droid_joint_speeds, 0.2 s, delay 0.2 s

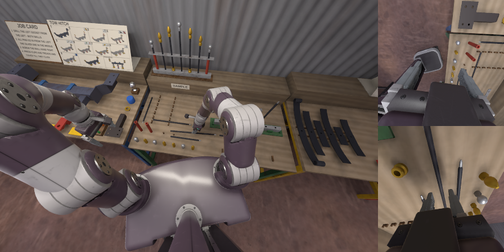R joints -1 36 68 59 41 19 68, 426 -135 59, 5 22 -97, -96 28 2, 38. L joints 26 7 9 123 0 41 37, 333 320 362, 0 0 -100, 89 -46 0, 94. Torso joints 764. Base. Camera 7 -12 902, 47 -9 -88, -19 -98 0

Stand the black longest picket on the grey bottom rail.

[-0.03, 0.22, -0.04, -0.16, 0.05, -0.02, -0.02, 0.60, 0.00, 0.00, 0.00, 0.00, 0.00, 0.00, 0.00, 0.00, 0.000, 0.000, 0.000, 0.00]
